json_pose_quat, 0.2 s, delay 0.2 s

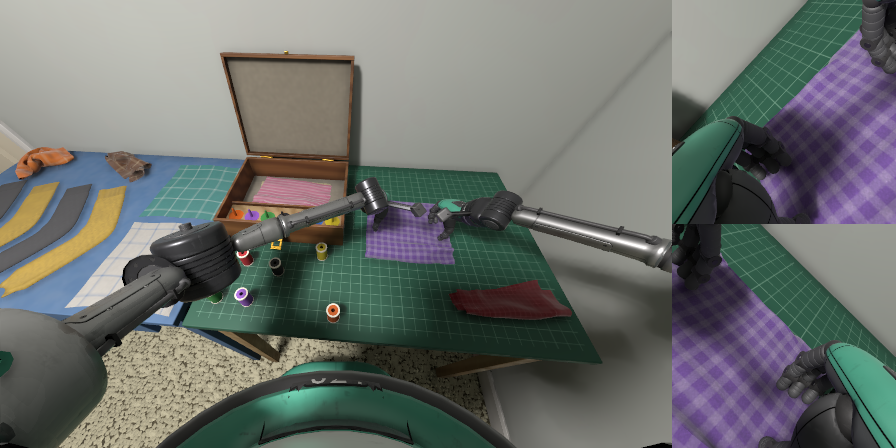R 507 -300 16, -1 3 -100, 100 9 0, 47, tips 15 16 124, 21 78 126, 4 78 125, -13 79 122, -27 81 109. L 537 -129 18, 0 -2 -100, -94 34 -1, 48, tips 15 -15 124, 21 -78 125, 4 -79 125, -12 -79 122, -28 -81 110. Base. Head 0 48. Camera 108 0 549, 61 0 -79, 0 -100 0
{"right": {"position": [0.507, -0.300, 0.016], "rotation": [0.012, -0.674, -0.739, -0.008], "gripper": 0.047, "thumb": [0.015, 0.016, 0.124], "index": [0.021, 0.078, 0.126], "middle": [0.004, 0.078, 0.125], "ring": [-0.013, 0.079, 0.122], "little": [-0.027, 0.081, 0.109]}, "left": {"position": [0.537, -0.129, 0.018], "rotation": [0.005, 0.575, -0.818, 0.008], "gripper": 0.048, "thumb": [0.015, -0.015, 0.124], "index": [0.021, -0.078, 0.125], "middle": [0.004, -0.079, 0.125], "ring": [-0.012, -0.079, 0.122], "little": [-0.028, -0.081, 0.110]}, "base": [0.000, 0.000, 0.000], "head": [0.000, 0.839]}

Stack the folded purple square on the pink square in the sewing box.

{"right": {"position": [0.506, -0.300, 0.011]}, "left": {"position": [0.536, -0.129, 0.013], "little": [-0.028, -0.081, 0.109]}}
